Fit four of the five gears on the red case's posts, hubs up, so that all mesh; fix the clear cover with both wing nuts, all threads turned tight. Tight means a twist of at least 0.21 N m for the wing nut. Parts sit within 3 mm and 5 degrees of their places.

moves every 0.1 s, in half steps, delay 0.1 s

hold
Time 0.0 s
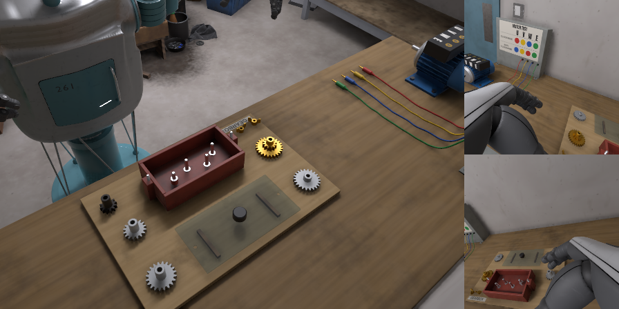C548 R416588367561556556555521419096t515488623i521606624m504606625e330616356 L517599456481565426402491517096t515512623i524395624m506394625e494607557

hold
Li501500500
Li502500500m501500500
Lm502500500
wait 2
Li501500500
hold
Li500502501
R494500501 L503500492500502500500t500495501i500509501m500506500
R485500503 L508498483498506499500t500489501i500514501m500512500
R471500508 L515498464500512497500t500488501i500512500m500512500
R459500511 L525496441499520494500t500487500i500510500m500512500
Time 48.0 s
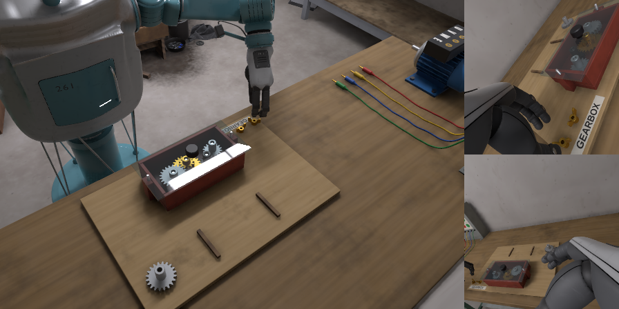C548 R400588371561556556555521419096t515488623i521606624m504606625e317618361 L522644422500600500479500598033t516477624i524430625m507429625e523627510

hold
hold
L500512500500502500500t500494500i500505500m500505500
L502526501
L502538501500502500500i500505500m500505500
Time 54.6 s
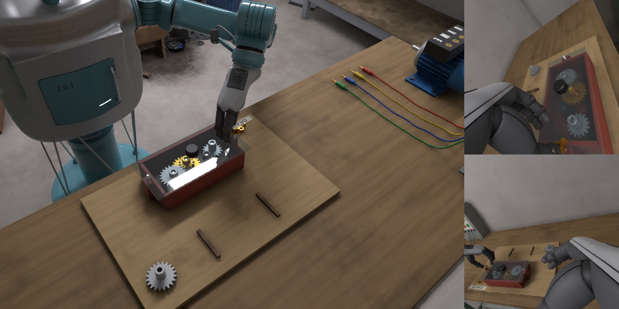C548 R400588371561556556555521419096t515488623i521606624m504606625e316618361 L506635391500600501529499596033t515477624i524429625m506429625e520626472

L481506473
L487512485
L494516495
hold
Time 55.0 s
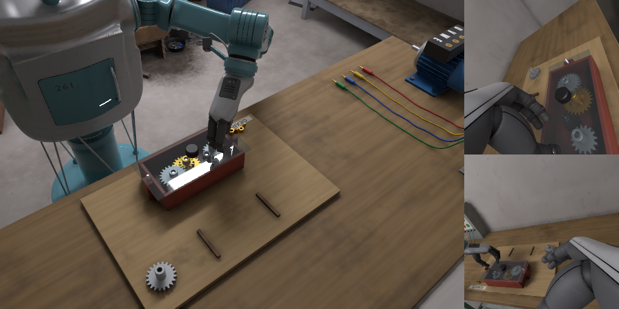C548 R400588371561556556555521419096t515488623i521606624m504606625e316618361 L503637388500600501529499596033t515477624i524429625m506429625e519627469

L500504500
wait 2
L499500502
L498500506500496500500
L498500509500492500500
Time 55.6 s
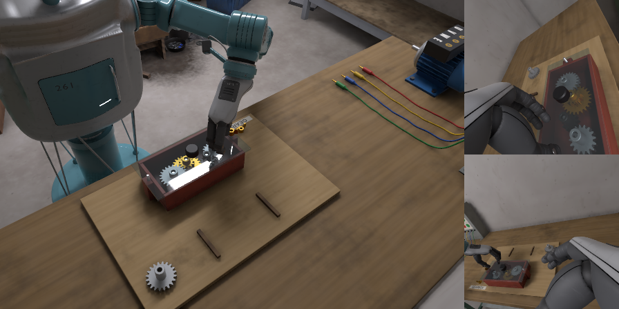C548 R400588371561556556555521419096t515488623i521606624m504606625e316618361 L503638388500600501529499596033t515477624i524429625m506429625e519627470

L499500512500492500500e508496516
L499500512500492500500
L497500510499492502500
L501500511500492500500t500502500
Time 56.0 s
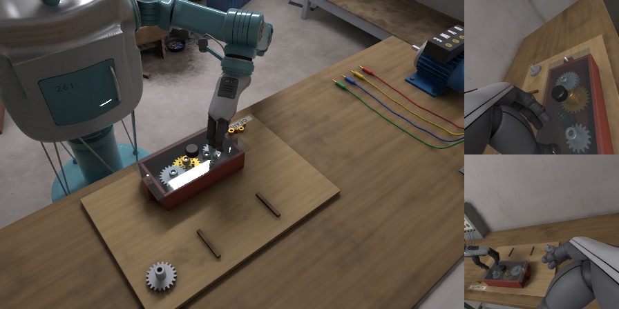C548 R400588371561556556555521419096t515488623i521606624m504606625e317618361 L502638390500600500522500598031t515475624i524429625m506429625e521627473

L506502512500492500500
L507502510500492500500t500504501
L508502509500494500500t500505501
L510502510500492500500t500506501
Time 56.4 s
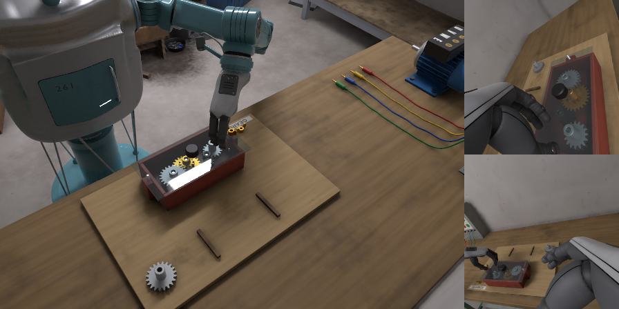C548 R400588371561556556555521419096t515488623i521606624m504606625e317618361 L503638392500600500517500598030t515474624i524429625m506429625e521627475

L510500510500492500500t500507501
L511500509500494500500t499508501
L512500504500494500500
L514502501500492500500t497505500
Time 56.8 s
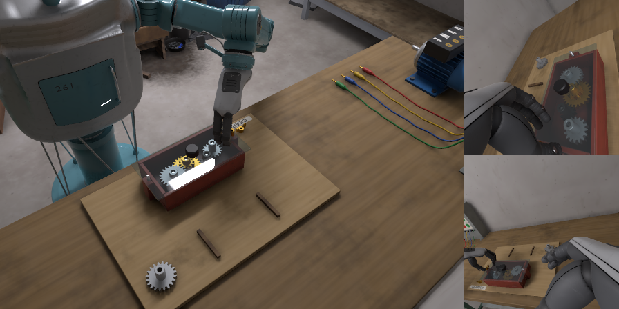C548 R400588371561556556555521419096t515488623i521606624m504606625e317618361 L505638394500600500512500599034t517478625i524429625m506429625e522627477

L514500501500492500500
L514500501500494500500t496503500
L513500500500494500500t496501500
L513500500500494500500
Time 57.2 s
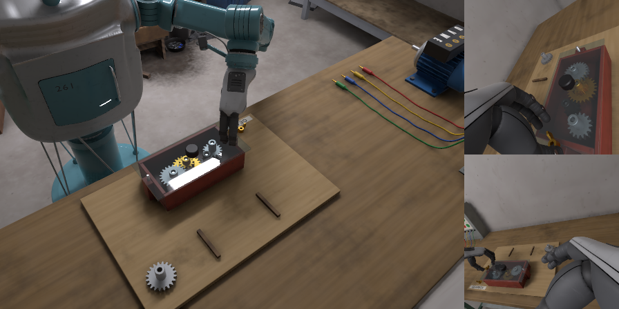C548 R400588371561556556555521419096t515488623i521606624m504606625e317618361 L508638394500600500507500600037t517481625i524429625m506429625e522627478

L511500496500494500500t496499500
L510500493500494500500t496498499
L507500490500494500500t497497499
L507500490500492500500t497496499
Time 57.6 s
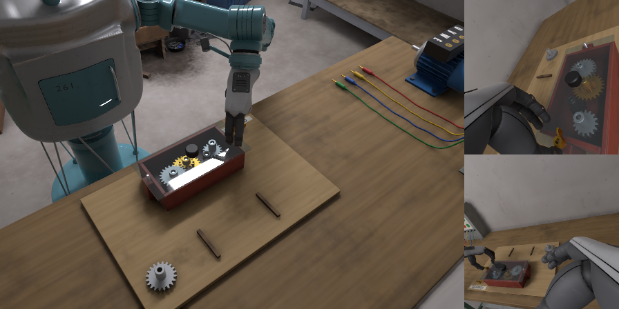C548 R400588371561556556555521419096t515488623i521606624m504606625e317618361 L510638393500600500502500600038t515482625i524429625m506429625e522627477

L509500489498492499500t498495499
L509500489500494500500
L506500489500494500500t499494499
L501502488500492500500t499494500
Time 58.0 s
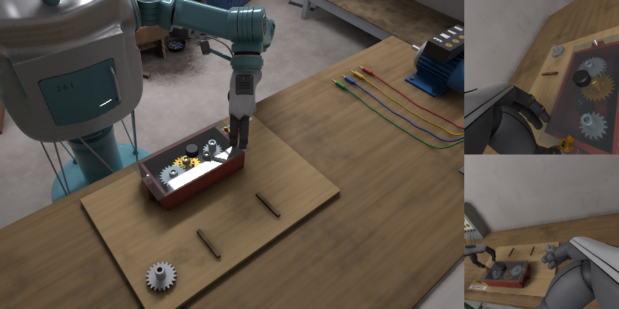C548 R400588371561556556555521419096t515488623i521606624m504606625e317618361 L512638391500600500496500600037t513481624i524429625m506429625e522626476

L497500488500492500500t500494500
L497500488500492500500t501494500
L497500488500492500500
L496500489500492500500t503495499
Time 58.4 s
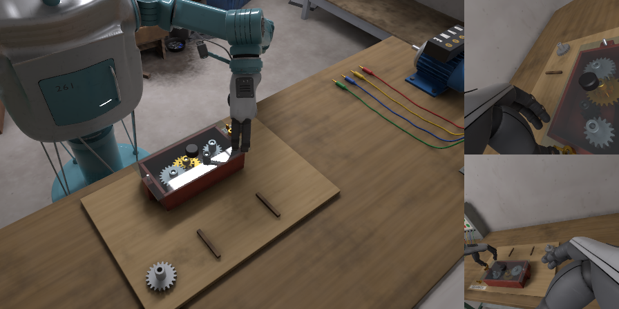C548 R400588371561556556555521419096t515488623i521606624m504606625e317618361 L511638389500600500490500600034t512478625i524429625m506429625e521626473

L492500491500492500500
L489500494500490500500t503497499
L488500496498490499500t503498500
L487500497498490499500t504499500
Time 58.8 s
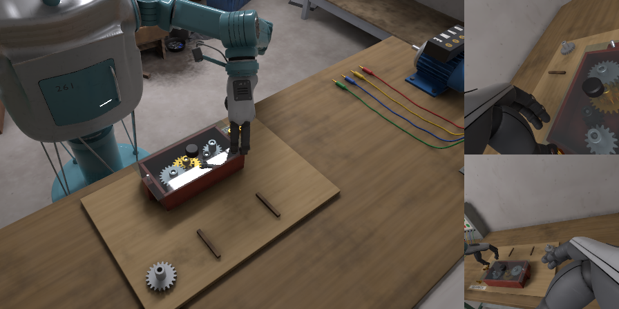C548 R400588371561556556555521419096t515488623i521606624m504606625e317618361 L510638387500600500483500599031t513475624i524429625m506429625e520626472

L488500499500492500500t504500500
L490500503500492500500t504501501
L490502507500490500500t504502501
L490502510500490500500t504503501
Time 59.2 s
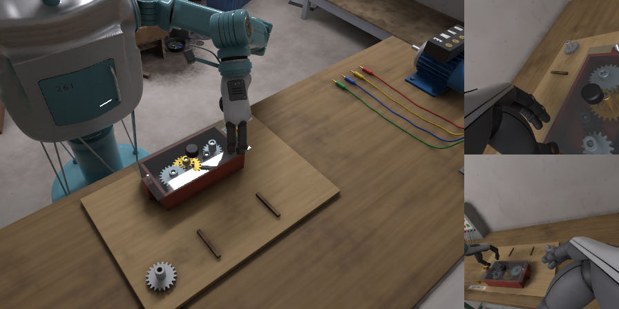C548 R400588371561556556555521419096t515488623i521606624m504606625e317618361 L508638387500600500477500597030t515474624i524429625m506429625e520626471

L491502508502492501500t503504501
L493502510502492501500t502505501
L496502512500492500500
L500502513500492500500t501505500
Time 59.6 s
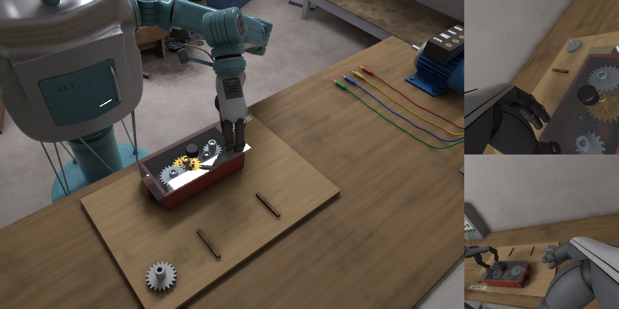C548 R400588371561556556555521419096t515488623i521606624m504606625e317618361 L506638389500600500471500596031t517475624i524429625m506429625e520626472

L503500512500492500500t500506500
L503500512500492500500
L503500512500494500500t499506501
L503500512500494500500t498505501
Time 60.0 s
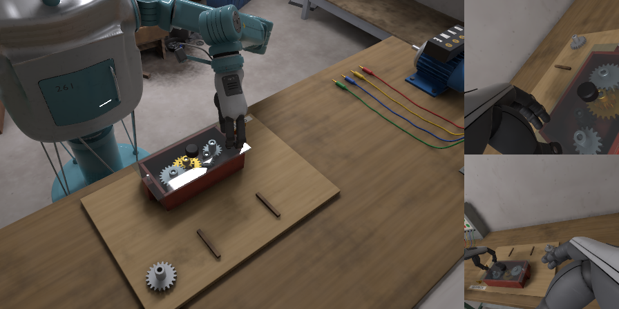C548 R400588371561556556555521419096t515488623i521606624m504606625e317618361 L506638391500600500466500594033t518477624i524429625m506429625e521626474

L507500510500492500500t497505500
L510500507501492498500
L511500506501494498500t497503500
L511500506500494500500t497501500
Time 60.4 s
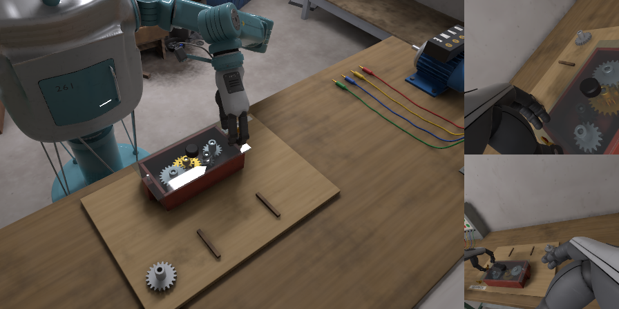C548 R400588371561556556555521419096t515488623i521606624m504606625e317618361 L508638393500600501460500592036t517480624i524429625m506429625e521626475

L512500507500494500500t496500500
L512500507500494500500
L511500506500494500500t495499500
L512500501500494500500
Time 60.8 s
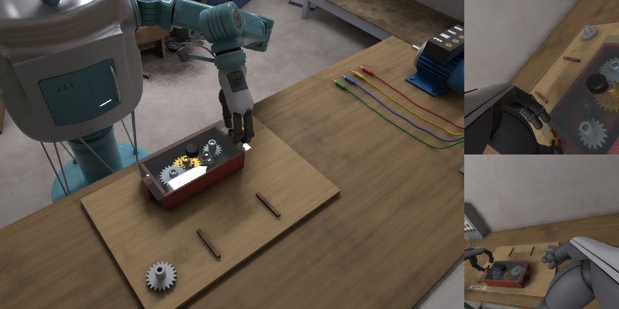C548 R400588371561556556555521419096t515488623i521606624m504606625e317618361 L510638394500600501456499590037t516481625i524429625m506429625e522626476

L512500497500492500500t496498500
L512500497500492500500t497497500
L512500497498494499500t497496499
L514500495498494499500
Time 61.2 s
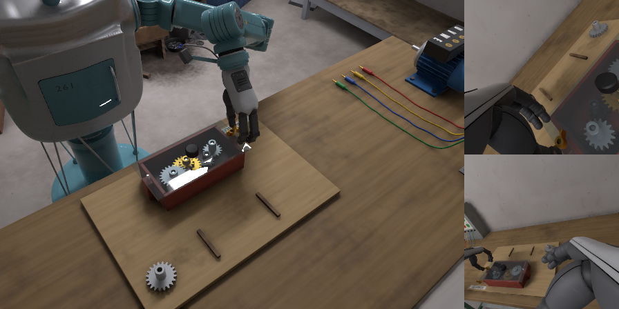C548 R400588371561556556555521419096t515488623i521606624m504606625e317618361 L512638394500600500451499587037t514481625i524429625m506429625e522626476

L512500494500492500500t498495499
L509500492500492500500t499495499
L506500489500494500500t500494499
L504500488500492500500t501494499
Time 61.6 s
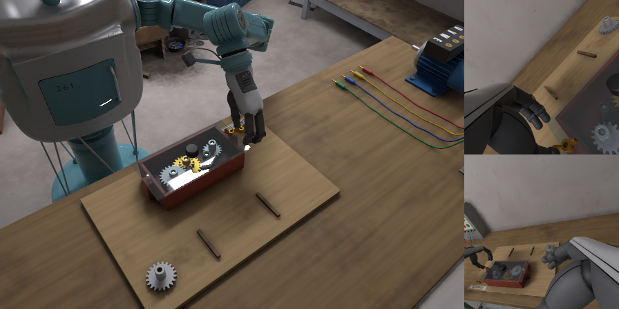C548 R400588371561556556555521419096t515488623i521606624m504606625e317618361 L514638393500600500447500584036t512480624i524429625m506429625e521625474

L504500488500492500500
L501500488500492500500t502495500
L501500488500492500500t503495500
L499500489500492500500
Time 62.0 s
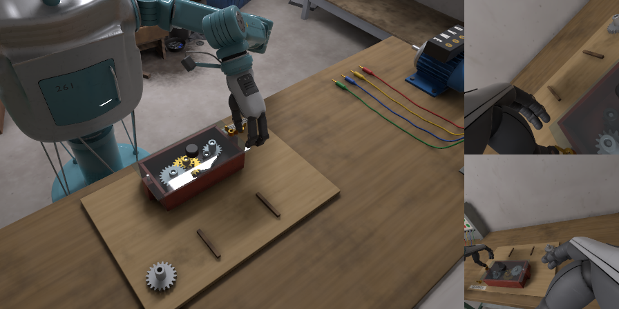C548 R400588371561556556555521419096t515488623i521606624m504606625e317618361 L515638391500600500442500581033t512477624i524429625m506429625e520625471

L493500490500492500500t503497500e496492489
L489500491500490500500t504499500
L489500491500490500500t504500500
L490502493500490500500
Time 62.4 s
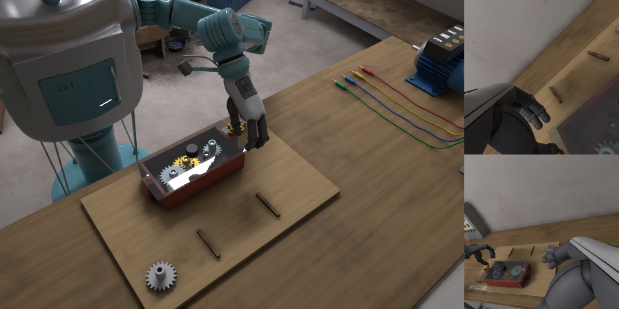C548 R400588371561556556555521419096t515488623i521606624m504606625e316618361 L514638389500600500436500577031t514474624i524429625m506429625e519624469

L490502497500490500500t504501500
L488502503500492500500t503502500
L488502503500492500500t503503501
L488502503500492500500t503505501
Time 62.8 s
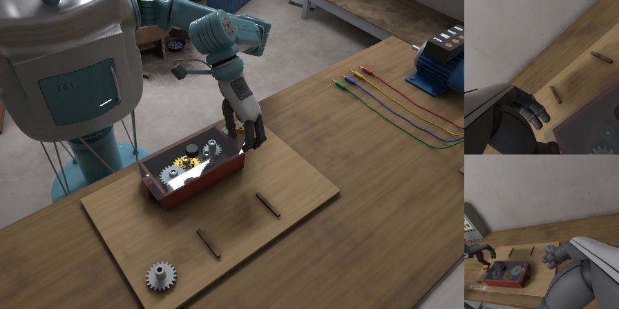C548 R400588371561556556555521419096t515488623i521606624m504606625e316618361 L512638389500600500431500573030t515473624i524429625m506429625e519623467

L488502506500492500500
L491500508500492500500t502506501
L493500510500492500500e502492504
L494502511500492500500t500506501e504488505
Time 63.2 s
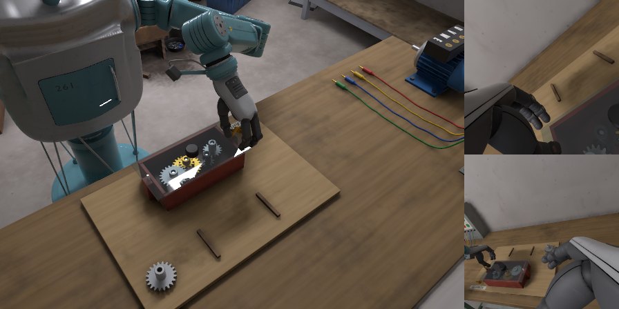C548 R400588371561556556555521419096t515488623i521606624m504606625e316618361 L510638390500600500427500568031t517475624i524429625m506429625e518623467

L495502514500492500500t499506500e504490508
L497502513500492500500e504492508
L497500513500494500500t498505500e502492504
L500500513500494500500t497505500e504494505
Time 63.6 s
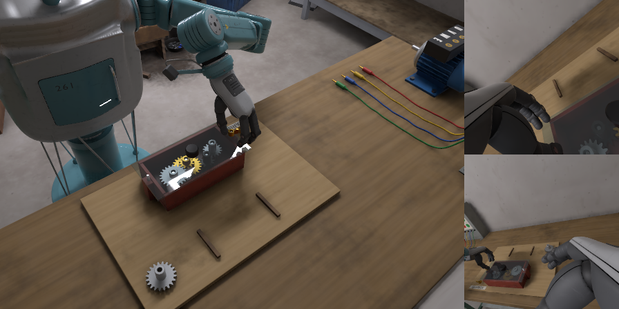C548 R400588371561556556555521419096t515488623i521606624m504606625e316618361 L509639392500600500423500564034t518478624i524429625m506429625e519621468

L504500511500494500500e502492507
L507500510500494500500t496503500e502492507
L507500510500494500500t496502500e502492507
L507500510500492500500t496501500e504492508
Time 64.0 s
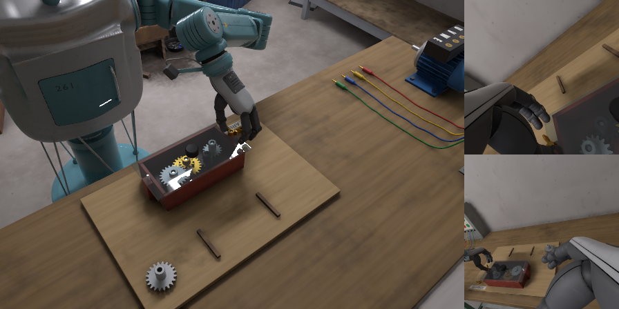C548 R400588371561556556555521419096t515488623i521606624m504606625e317618361 L510639394500600500420500560037t517480624i524429625m506429625e520620470

L507498510500492500500t496500500e504492508
L507500510500494500500t496499500e502492507
L510500507500494500500t496498500e502492507
L512500504500494500500e500492503
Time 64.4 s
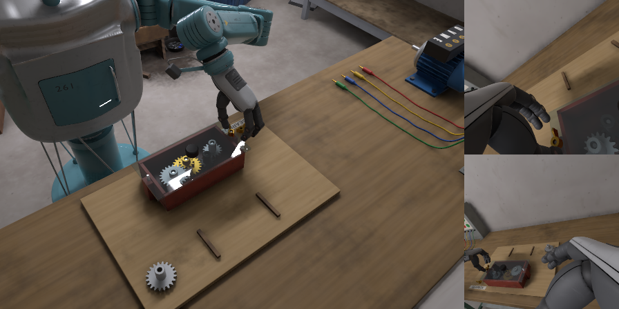C548 R400588371561556556555521419096t515488623i521606624m504606625e317618361 L511639396500600500417500556037t516481625i524429625m506429625e521618471

L513500503500494500500t496497500e500492503
L513500503500494500500t497496500e500490503
L513500503500494500500t497495500e502492507
L513500503500492500500t498495499e502492507
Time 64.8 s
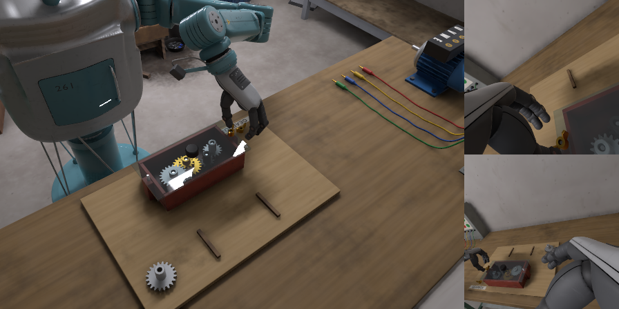C548 R400588371561556556555521419096t515488623i521606624m504606625e317618361 L513639397500600500414500552037t514481625i524429625m506429625e521616472

L513500500500492500500t499494499e500492500
L512500494500492500500e498492496
L510500490500492500500t501495499e498490496
L507500490500492500500t502495499e496488492
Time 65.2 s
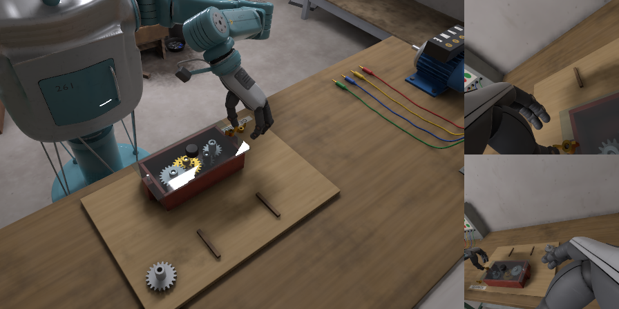C548 R400588371561556556555521419096t515488623i521606624m504606625e317618361 L516639397500600500411500546035t512479625i524429625m506429625e521614472

L509500492500492500500e496490492
L507500490500492500500t503496500e496490492
L503500490500492500500e496490489
L497500488500492500500t503498500e494488485
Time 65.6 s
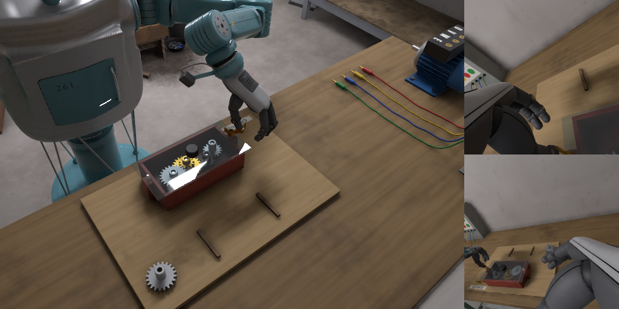C548 R400588371561556556555521419096t515488623i521606624m504606625e317618361 L517639395499600500409499541032t513476624i524429625m506429625e520612470

L495500486498490499500t503499500e492488484
L497500488498490499500t504500500e493488487
L495502491500490500500e493488487
L490502493500492500500t504501500e493490487
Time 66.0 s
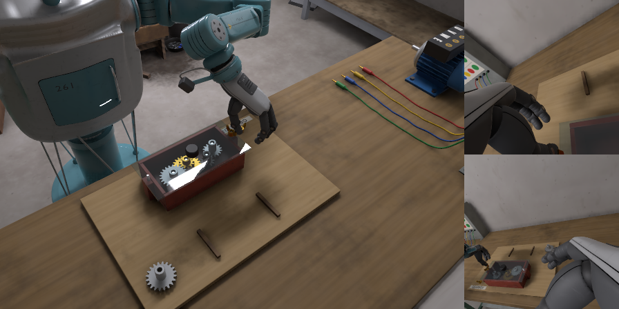C548 R400588371561556556555521419096t515488623i521606624m504606625e317618361 L517639392500600500406500534031t514475624i524429625m506429625e518609467

L488500496500492500500t504502500e493488487
L487500497500492500500e493488487
L487502497500492500500t503504501e493490487
L487502497500492500500t503505501e493490490
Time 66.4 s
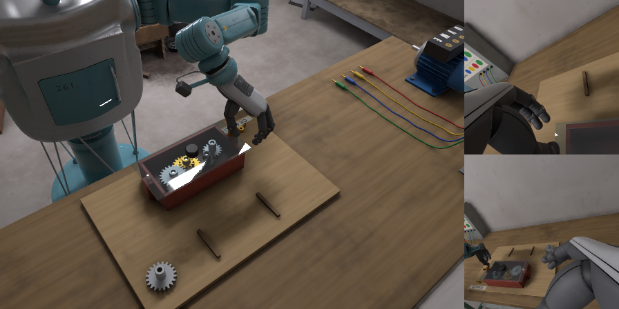C548 R400588371561556556555521419096t515488623i521606624m504606625e317618361 L515639392500600500404500528030t516474624i524429625m506429625e517607465

L489502501500492500500e495490494
L490502507500492500500t501505501e496492495
L488500509500492500500t500506501e498494499
L490500507500494500500e498494499
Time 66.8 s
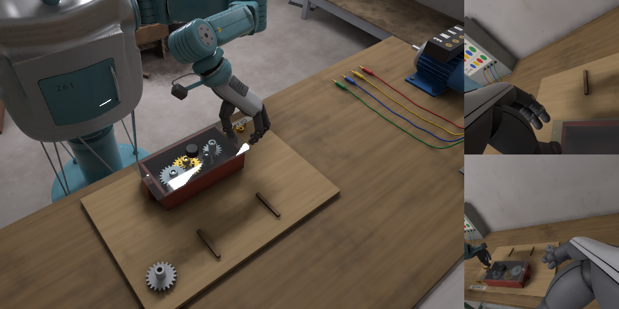C548 R400588371561556556555521419096t515488623i521606624m504606625e317618361 L513639392500600499402500522032t518476624i524429625m506429625e516605464

L488500509500494500500t499506500e497490498
L490502510503492500500t498506500e497490498
L494500511501494498500t497505500e499492502
L499500512500496500500t496504500e503492510
